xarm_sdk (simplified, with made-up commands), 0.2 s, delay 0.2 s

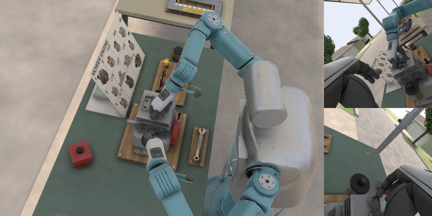R 485 -27 1001, 3 3 -100, 69 72 4, 2, tips 17 34 106, 19 58 109, 7 43 69. L 479 211 1128, 13 -32 -94, -35 87 -34, 82, tips 15 2 125, 21 -96 126, 4 -96 125. Base. Camera 459 779 2169, 1 -59 -81, -99 -14 9
right.set_servo_cartesian([485.0, -26.7, 1001.1, 177.7, 0.2, 136.2])
right.set_gripper_position(14)
right.move_thumb(17.0, 33.9, 106.4)
right.move_index(18.8, 57.7, 108.8)
right.move_middle(6.7, 43.2, 69.3)
left.set_servo_cartesian([479.1, 211.2, 1127.7, -160.0, 0.0, -158.2])
left.set_gripper_position(730)
left.move_thumb(15.0, 1.8, 124.6)
left.move_index(20.7, -95.6, 125.7)
left.move_middle(4.1, -95.7, 125.5)
base.move(0.0, 0.0, 0.0)

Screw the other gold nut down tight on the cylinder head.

right.set_servo_cartesian([485.0, -27.8, 1000.3, 177.6, 0.3, 121.7])
right.set_gripper_position(0)
right.move_thumb(19.7, 52.5, 95.0)
right.move_index(22.3, 38.4, 95.3)
right.move_middle(6.7, 43.2, 64.4)
left.set_servo_cartesian([479.1, 211.2, 1127.5, -160.0, 0.1, -158.1])
left.move_thumb(15.0, 2.2, 124.8)
left.move_index(20.7, -95.8, 125.7)
left.move_middle(4.1, -96.2, 125.5)
